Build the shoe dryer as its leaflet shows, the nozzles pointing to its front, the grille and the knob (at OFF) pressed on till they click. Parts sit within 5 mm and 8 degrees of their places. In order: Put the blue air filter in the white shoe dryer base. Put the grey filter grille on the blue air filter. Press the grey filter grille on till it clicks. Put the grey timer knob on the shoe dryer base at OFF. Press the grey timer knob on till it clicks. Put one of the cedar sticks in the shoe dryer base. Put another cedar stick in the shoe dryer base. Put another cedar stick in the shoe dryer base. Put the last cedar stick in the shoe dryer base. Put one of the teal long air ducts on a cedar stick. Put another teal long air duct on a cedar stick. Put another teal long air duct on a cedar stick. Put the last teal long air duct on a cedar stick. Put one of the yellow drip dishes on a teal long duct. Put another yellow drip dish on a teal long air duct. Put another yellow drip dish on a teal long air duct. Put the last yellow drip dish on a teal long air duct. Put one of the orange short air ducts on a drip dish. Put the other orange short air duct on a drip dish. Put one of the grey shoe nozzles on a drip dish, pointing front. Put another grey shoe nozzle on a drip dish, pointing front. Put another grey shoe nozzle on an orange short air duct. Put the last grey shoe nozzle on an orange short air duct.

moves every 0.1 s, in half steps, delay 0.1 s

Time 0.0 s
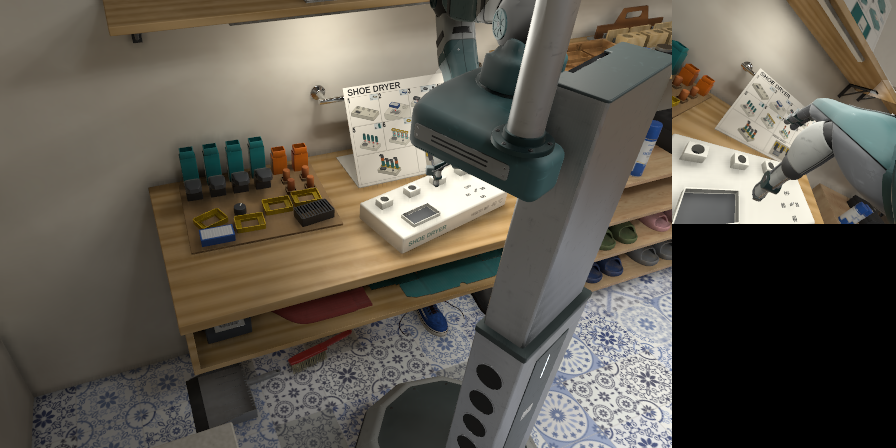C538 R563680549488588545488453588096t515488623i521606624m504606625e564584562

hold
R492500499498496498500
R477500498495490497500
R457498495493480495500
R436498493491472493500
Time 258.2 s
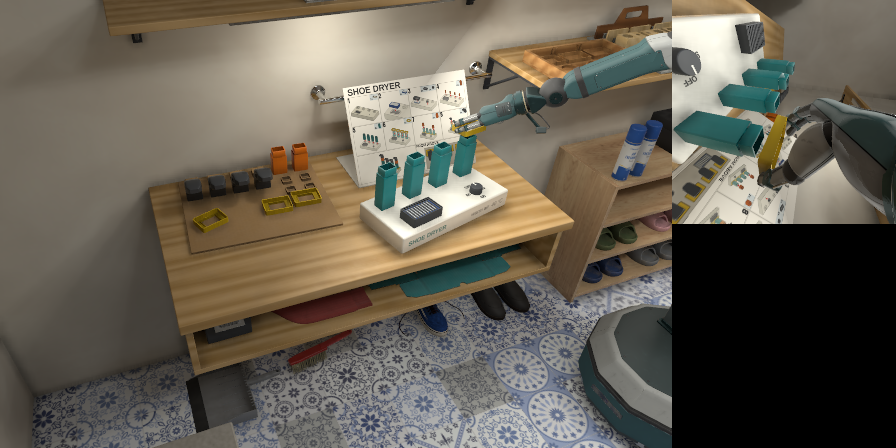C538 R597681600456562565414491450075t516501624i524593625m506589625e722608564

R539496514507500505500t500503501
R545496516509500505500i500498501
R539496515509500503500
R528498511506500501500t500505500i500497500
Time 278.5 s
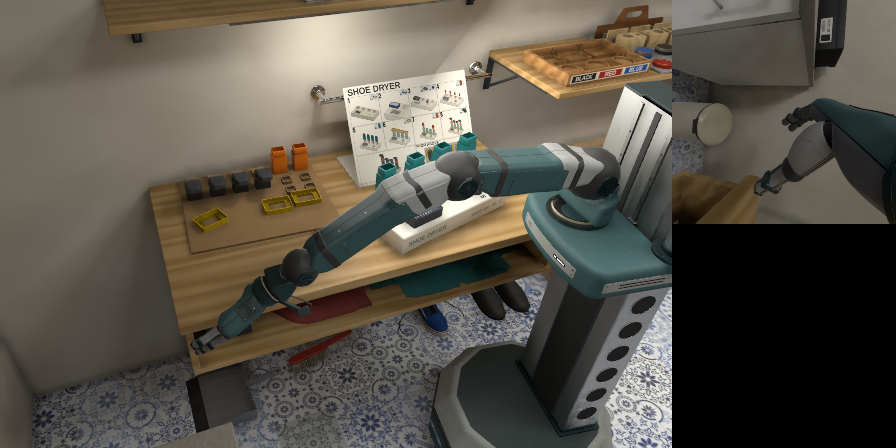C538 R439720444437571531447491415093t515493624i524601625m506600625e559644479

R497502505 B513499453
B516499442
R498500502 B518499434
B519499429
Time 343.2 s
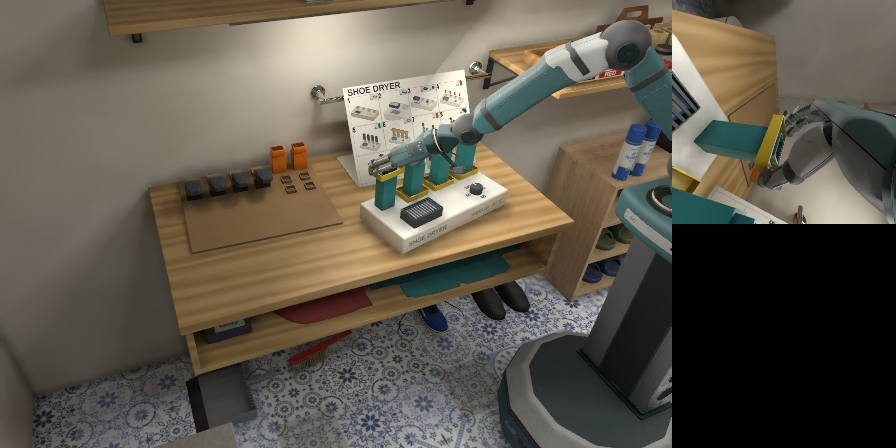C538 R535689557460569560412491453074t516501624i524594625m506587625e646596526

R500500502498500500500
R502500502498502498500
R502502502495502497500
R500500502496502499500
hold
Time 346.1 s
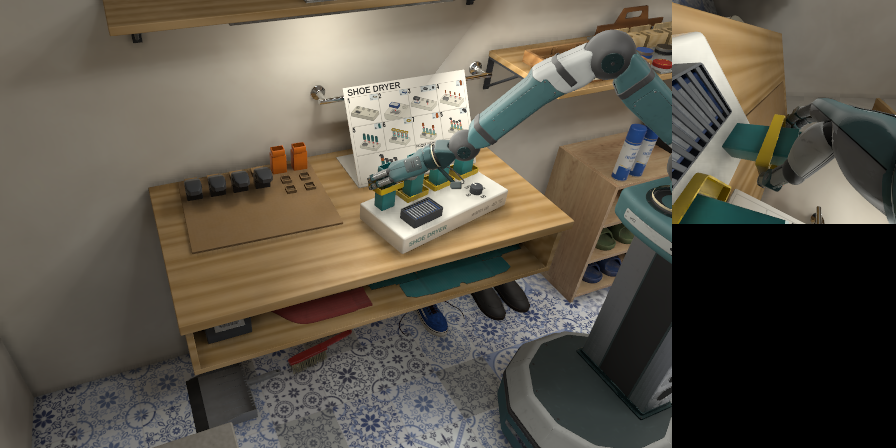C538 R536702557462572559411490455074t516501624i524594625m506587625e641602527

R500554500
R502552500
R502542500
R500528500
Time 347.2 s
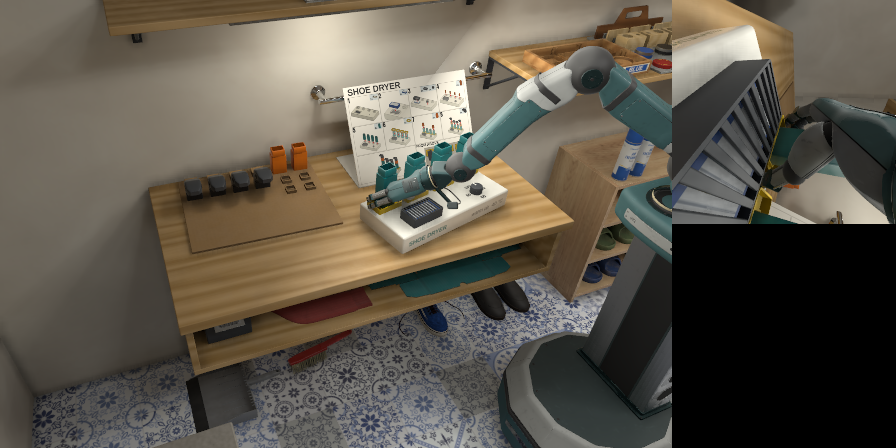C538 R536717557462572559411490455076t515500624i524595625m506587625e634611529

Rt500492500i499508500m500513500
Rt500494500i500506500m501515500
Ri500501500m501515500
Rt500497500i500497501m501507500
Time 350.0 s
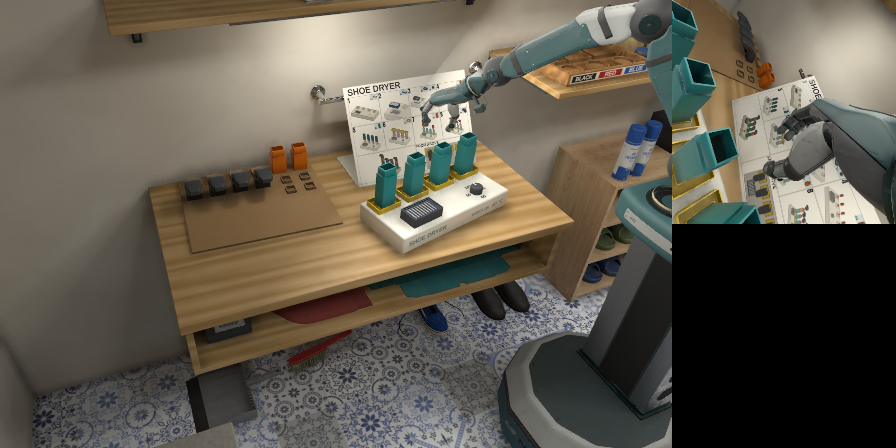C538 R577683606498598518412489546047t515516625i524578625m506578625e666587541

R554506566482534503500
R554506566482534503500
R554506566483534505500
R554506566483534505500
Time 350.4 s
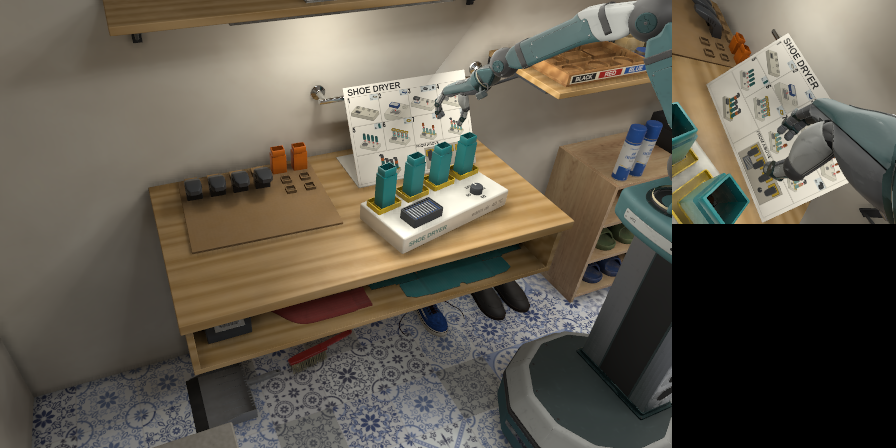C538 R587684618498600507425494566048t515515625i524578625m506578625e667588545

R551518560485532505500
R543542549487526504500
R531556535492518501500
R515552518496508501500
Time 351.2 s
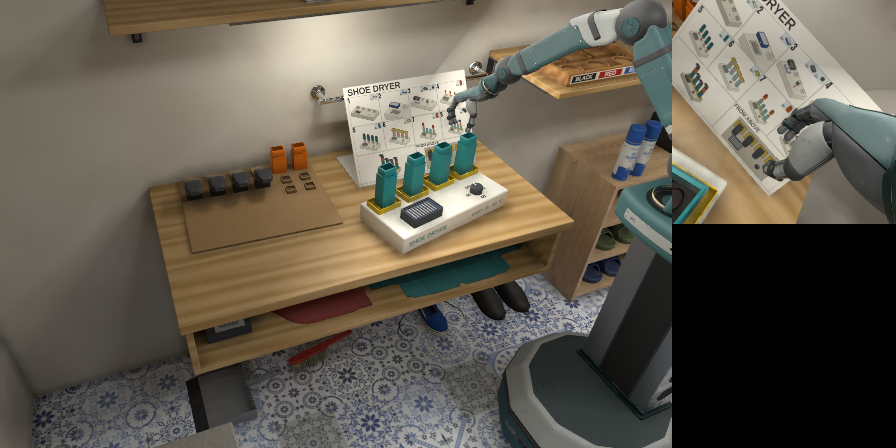C538 R597696630495600496443501582048t515515625i524578625m506578625e667594555

hold
B502500500
B506500500
B513500500
B520500500
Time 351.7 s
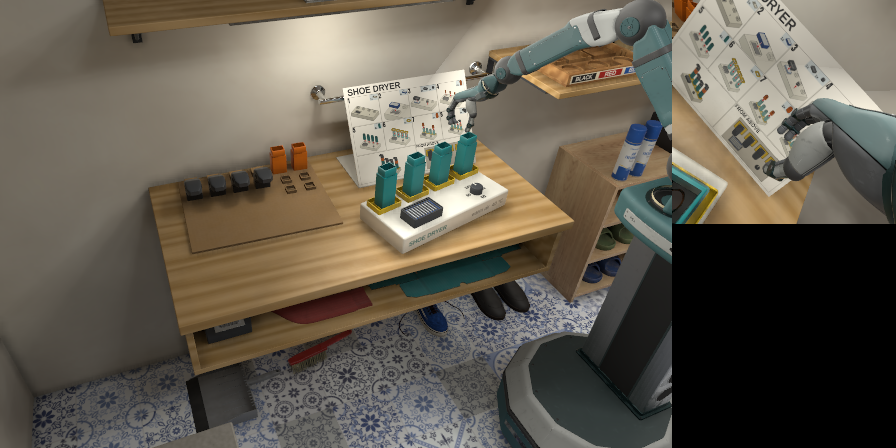C538 R596696630495600496443500582048t515515625i524578625m506578625e664594554

B528500499
B534500499
B540500499
B545500499
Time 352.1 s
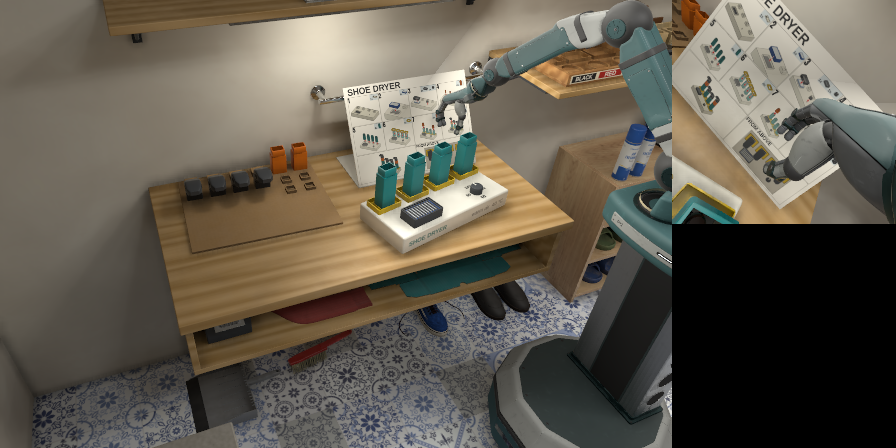C538 R584696625495600496443500582048t515515625i524578625m506578625e652594549

B551500499
B556500499
B561500499
B564500499
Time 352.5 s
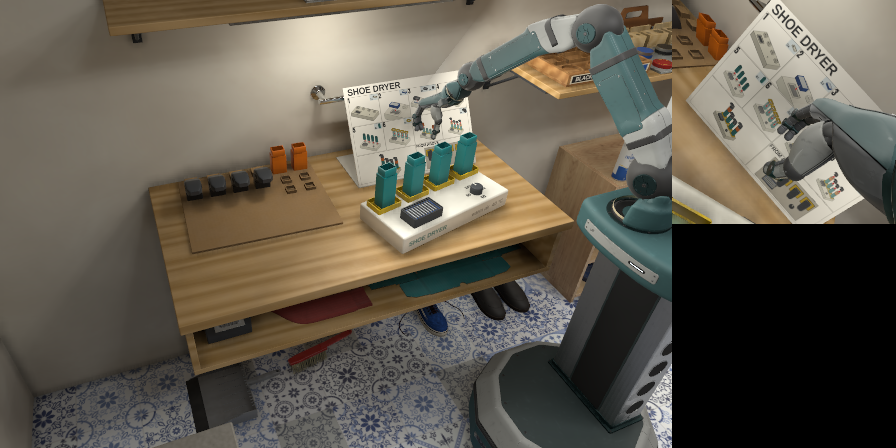C538 R564696617495600496443500582048t515515625i524578625m506578625e630594540

B567500499
B570500499
B572500499
B572500499
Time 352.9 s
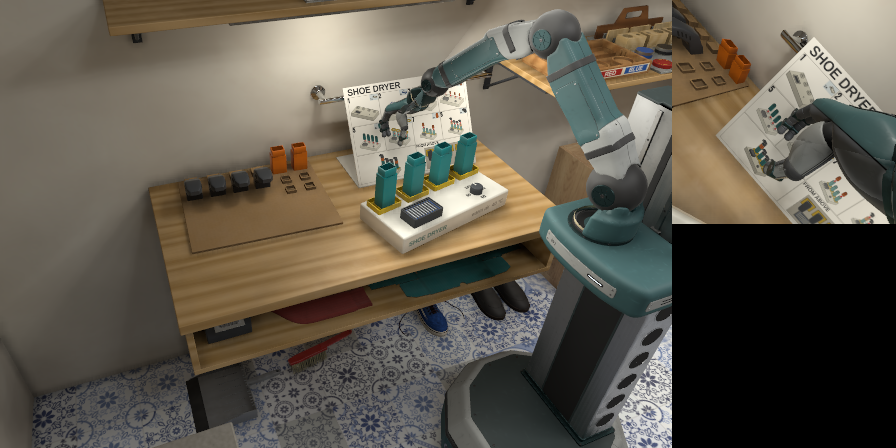C538 R540696607495600496443500582048t515515625i524578625m506578625e609594532

B573500499
B573500498
B572500498
B571500499
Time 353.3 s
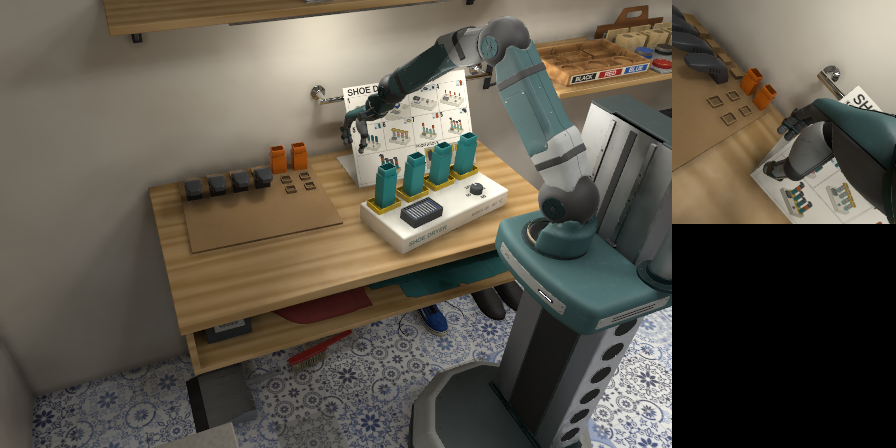C538 R512696596495600496443500582048t515515625i524578625m506578625e580594521

B568500499
B565500499
B561500499
B557500499
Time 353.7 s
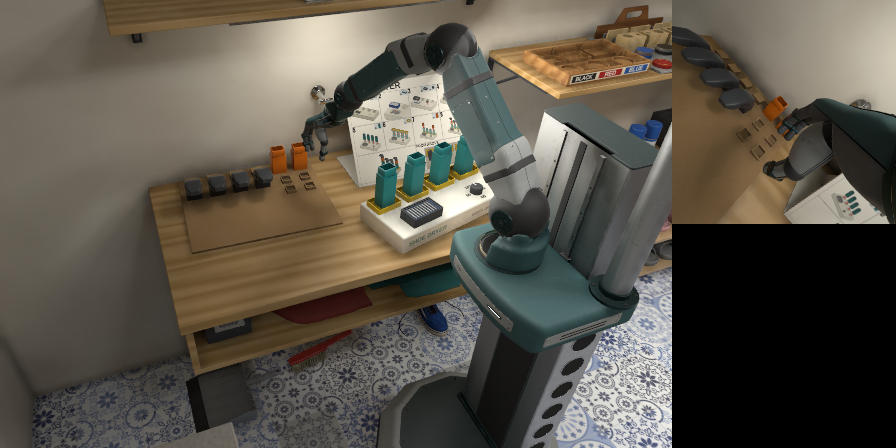C538 R481696584495600496444501583048t515515625i524578625m506578625e547594508

B553500499
B548500499
B542500499
B535500499
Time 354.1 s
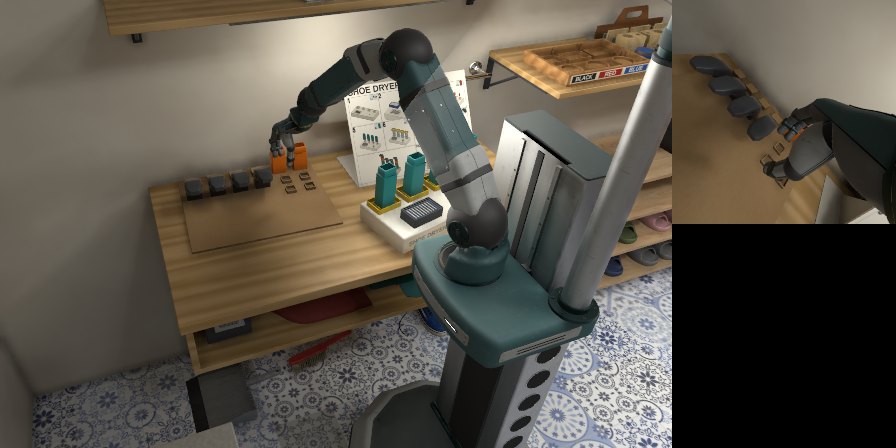C538 R461696577495600496444501583048t515515625i524578625m506578625e527594500

B529500499
B523500500
B516500500
B508500500
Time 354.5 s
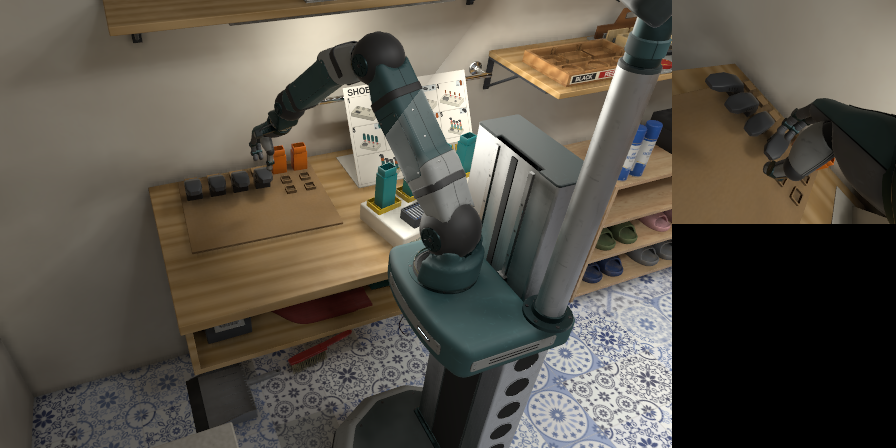C538 R451696573495600496444501583048t515515625i524578625m506578625e519594497

hold
hold
hold
hold
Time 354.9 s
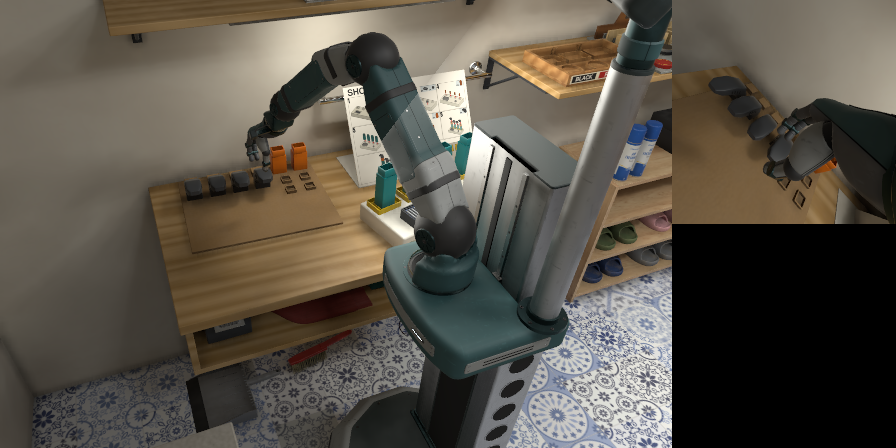C538 R449696572495600496444500583048t515515625i524578625m506578625e517594496

R507502515500502500500
R516506534500506500500
R524512557500508500500
R531514574502510500500
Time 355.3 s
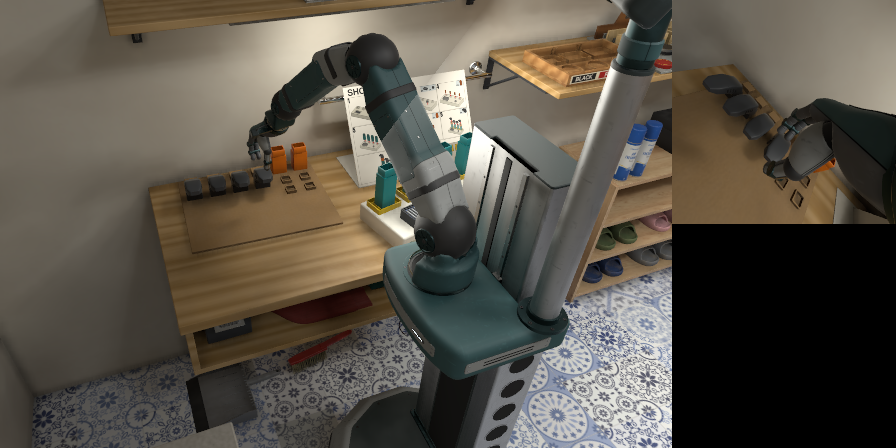C538 R451697575495600496446501584048t515515625i524578625m506578625e517595498

R535516585502512500500
R540516590500514500500
R540516592500514500500
R540516592502512500500
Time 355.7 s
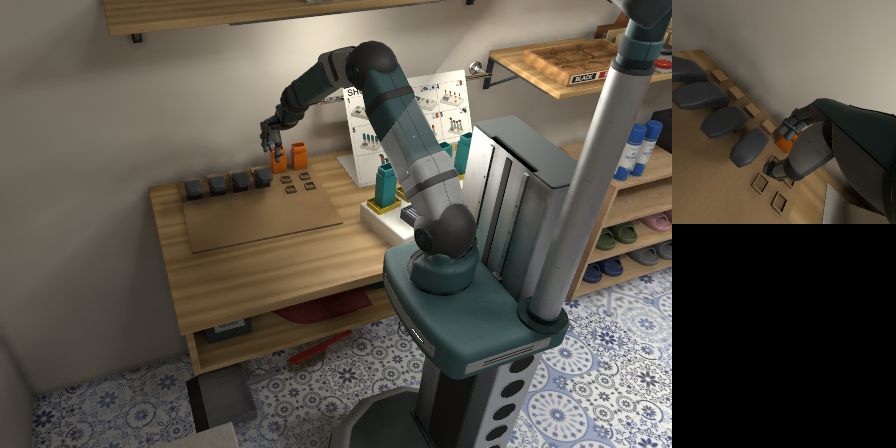C538 R459701595495600496455501589048t515515625i524578625m506578625e518605510

R540518590502512500500
R542518590500512500500
R539516587500512500500
R536514577502510502500
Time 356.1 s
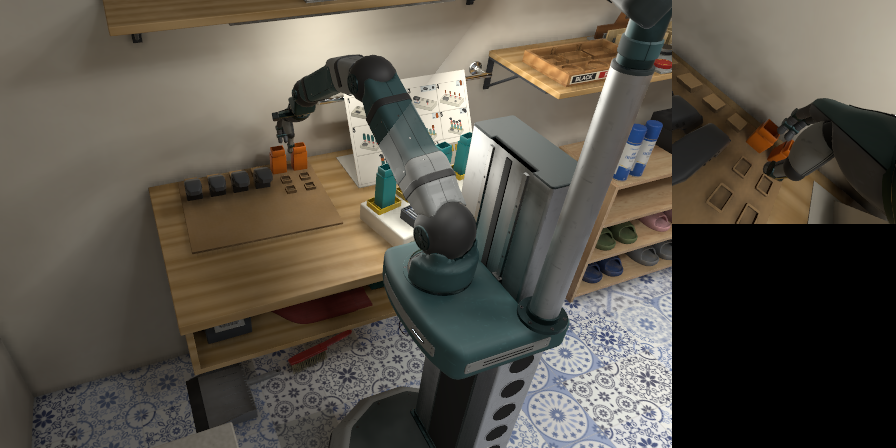C538 R466704612495600497462501592048t515515625i524578625m506578625e520614518

R526510558502508502500
R519506539
R509502519502502500500
hold
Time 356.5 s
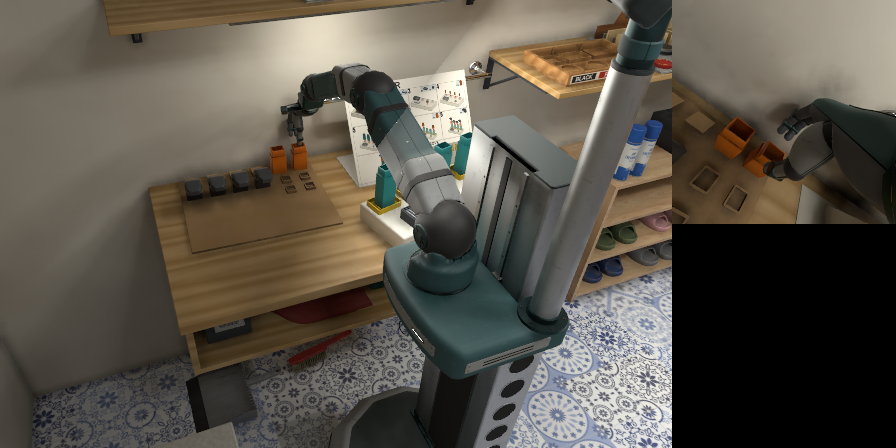C538 R472706626494600497467501595048t515515625i524578625m506578625e521625525

hold
hold
R504518499
R506536497
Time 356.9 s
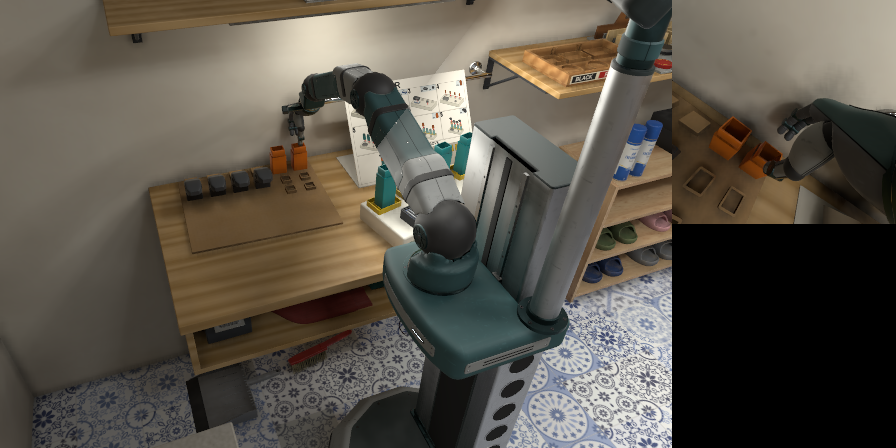C538 R472706626494600498468500595048t515515625i524578625m506578625e521625525

R504552497500498498500
R500558498
R500554498
R500538500
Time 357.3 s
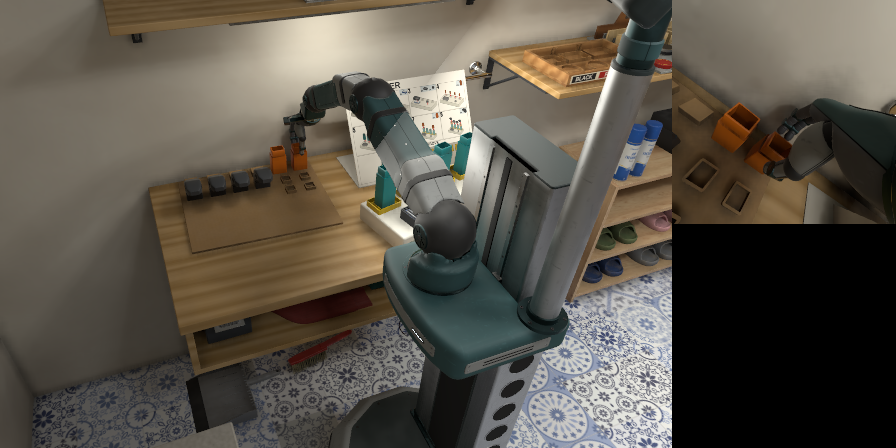C538 R473718625495600498467501594048t515515625i524578625m506578625e521631527

R500518500
R500504500
hold
Rt500512500i500488500m500488500
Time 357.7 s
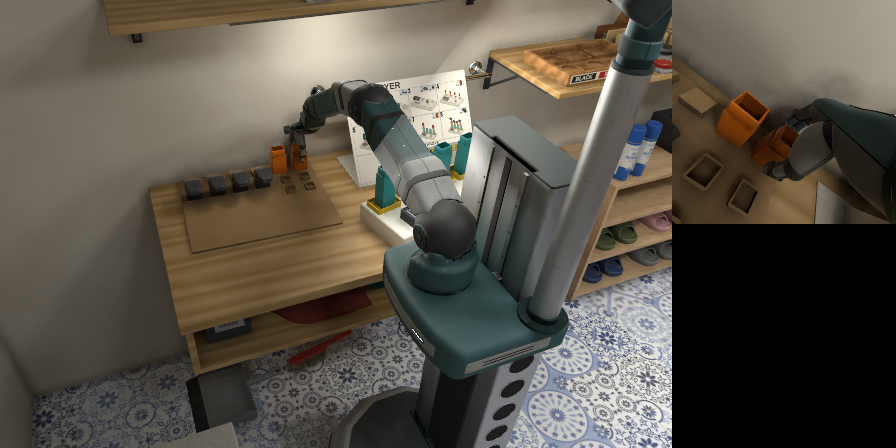C538 R473722625495600498467500594048t515515625i524578625m506578625e520632527

hold
Rt500508500i500492500m500493500
Rt501508498i499498499m500498498
Rt502521494i499493498m500493497
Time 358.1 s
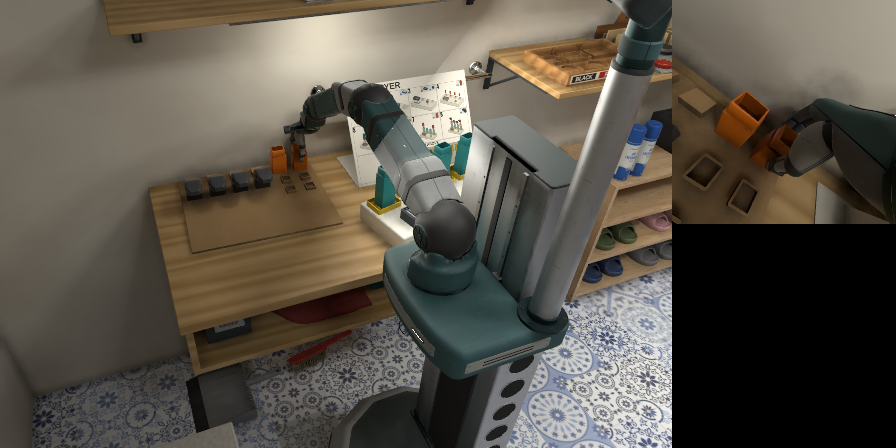C538 R473721626495600498467500594033t515522625i524570625m506570626e520632527

Rt503531489i498487496m499487494
hold
R500500500t503529490i498484496m499484495
hold
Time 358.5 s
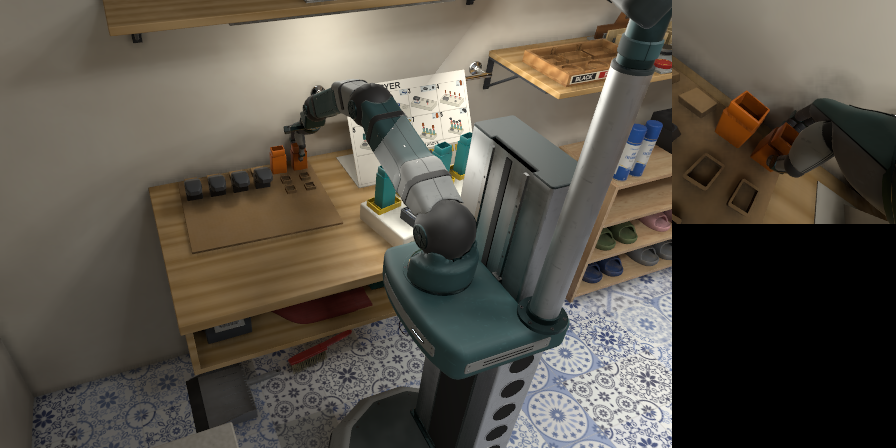C538 R473722625495600498467501594030t515525624i523570625m506570625e520632527

hold
hold
R500484500
R500466498
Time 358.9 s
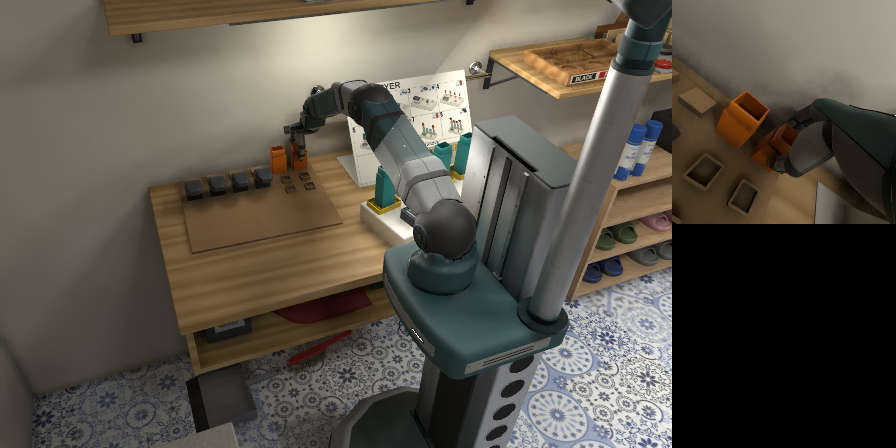C538 R473720626495600498467501594030t516525624i523570625m506570625e520631527

R502444489
R504434477
R505442446500498500500t502530489m500485494
R506458416500496500500
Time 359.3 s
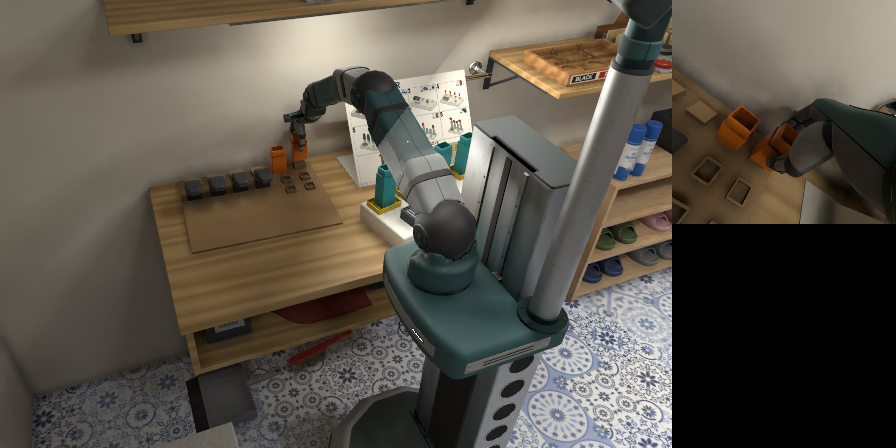C538 R473709620495600498466500594030t515525624i523570625m506570625e522619522

R506462404500494500500
R505460402500494500500
R504456404498494498500
R502454404498492498500
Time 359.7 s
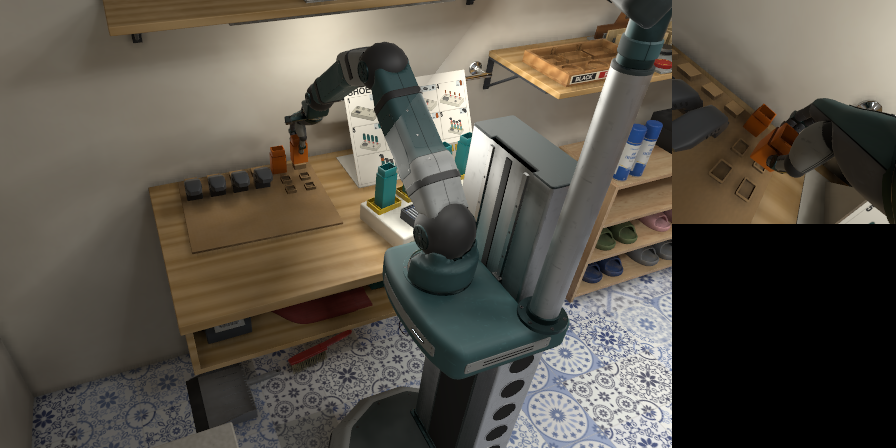C538 R475700599495600498462500593030t515525624i523570625m506570625e525600508

R498452405498492498500
R498450407498492500500
R496448407498492500500
R492446410498490498500
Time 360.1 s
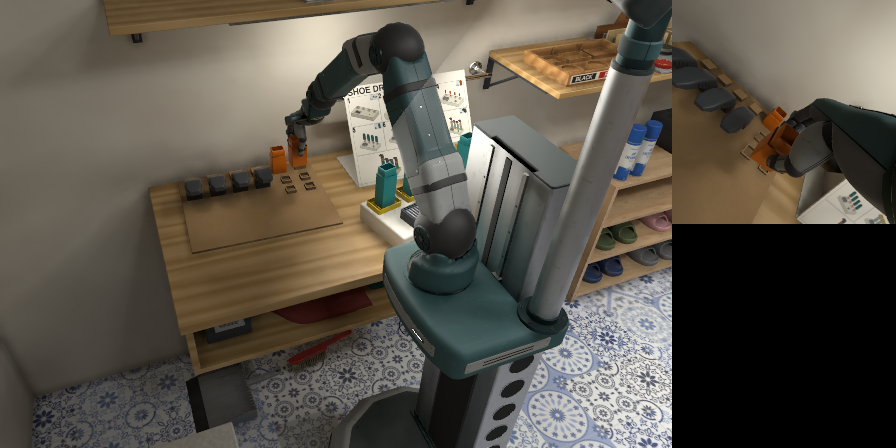C538 R475689579495600498457500590030t515525624i523570625m506570625e530587493

R488444411498488498500
R485442413498488500500
R480444418498488500500
R477448429498488500500
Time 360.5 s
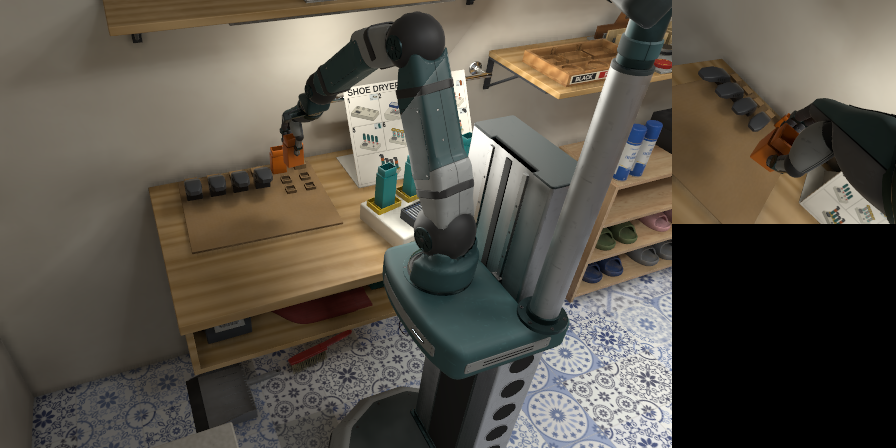C538 R472677561495600497449500586030t515525624i523570625m506570625e535579478

R481460447498490498500t501529490
R484472464498494500500
R489486482498496500500
hold
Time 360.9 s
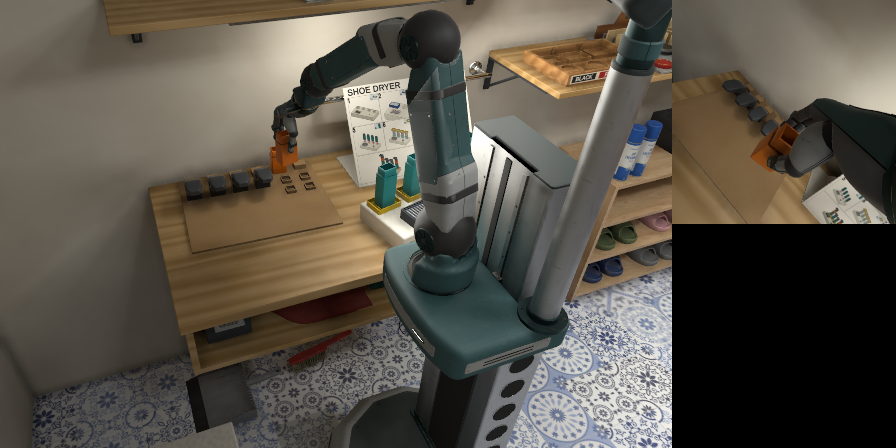C538 R470671553495600497445500584030t515525624i523570625m506570625e538577472

hold
hold
R500498500
B496500500
B489500500
